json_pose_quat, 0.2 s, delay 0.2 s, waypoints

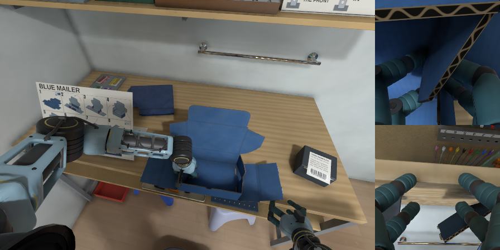R 374 -269 851, 76 6 -65, -12 99 -5, 43, tips 19 -30 131, 19 30 132, -19 29 131, -19 -29 131. L 430 98 847, 17 -1 -99, 1 100 -1, 0, tips 18 -3 125, 19 -17 127, -19 -4 125, -19 14 130. Base. Camera 126 17 1496, 64 16 -75, 24 -97 0
{"right": {"position": [0.374, -0.269, 0.851], "rotation": [0.417, -0.064, 0.907, 0.004], "gripper": 0.043, "thumb": [0.019, -0.030, 0.131], "index": [0.019, 0.030, 0.132], "middle": [-0.019, 0.029, 0.131], "ring": [-0.019, -0.029, 0.131]}, "left": {"position": [0.430, 0.098, 0.847], "rotation": [0.085, 0.003, 0.996, -0.005], "gripper": 0.000, "thumb": [0.018, -0.003, 0.125], "index": [0.019, -0.017, 0.127], "middle": [-0.019, -0.004, 0.125], "ring": [-0.019, 0.014, 0.130]}, "base": [0.000, 0.000, 0.000]}

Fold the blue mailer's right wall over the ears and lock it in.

{"right": {"position": [0.387, -0.236, 0.926], "rotation": [0.264, -0.179, 0.946, 0.053], "gripper": 0.044, "middle": [-0.019, 0.030, 0.131], "ring": [-0.019, -0.030, 0.131]}, "left": {"position": [0.428, 0.098, 0.837], "rotation": [0.087, 0.002, 0.996, -0.001], "thumb": [0.019, -0.012, 0.119], "index": [0.019, -0.010, 0.127], "middle": [-0.019, -0.001, 0.124], "ring": [-0.019, 0.011, 0.129]}, "base": [0.000, 0.001, 0.000]}
